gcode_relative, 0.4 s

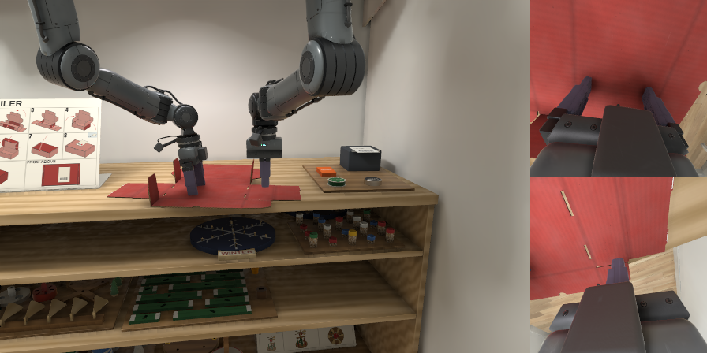R 311 -173 50, 0 -2 -100, -11 -99 2, 0. L 396 29 16, -1 -13 -99, -100 10 0, 94. Base. Camera -718 -128 324, 97 -4 -24, -4 -100 0

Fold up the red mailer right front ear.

T1 G91 G1 X-45.3 Y-27.9 Z-9.8 A-2.1 B0.0 C0.0 S0.0
T2 G91 G1 X0.0 Y0.0 Z0.0 A0.0 B0.0 C0.0 S93.7
